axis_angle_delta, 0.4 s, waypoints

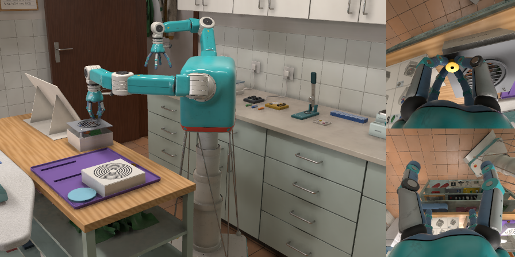R 326 -419 288, 0 0 -100, 0 100 0, 126, tips 0 -73 123, 72 0 123, 0 72 123, -72 0 123. L 558 54 115, 0 0 -100, -95 30 0, 20, tips 0 19 123, 15 0 122, 0 -14 123, -18 0 122. Base. Camera -89 1948 710, 8 -94 -32, -100 -9 1

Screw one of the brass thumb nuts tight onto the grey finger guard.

right position: 0.1 0.0 0.0; index: 0.0 0.0 0.0; ring: 0.0 0.0 0.0
left position: -0.1 -0.1 -0.3; rotation: 0.02 0.00 -1.00 22.9; gripper: 2.8; thumb: 0.0 0.4 0.0; index: 0.4 0.0 0.0; middle: 0.0 -0.4 0.0; ring: -0.4 0.0 0.0
base: 0.0 0.0 0.0
